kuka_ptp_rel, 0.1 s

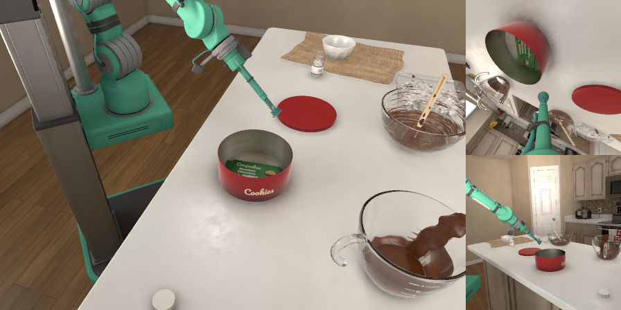R joints 55 -17 27 120 -3 5 -42, 376 -460 125, 41 -60 -68, 35 80 -49, 40. Torso joints 526. Camera -86 -1115 663, 34 68 -65, 90 -45 0

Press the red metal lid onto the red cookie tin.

PTP_REL {A1 -1.93, A2 -0.68, A3 1.90, A4 -0.31, A5 3.65, A6 -2.87, A7 -0.32}
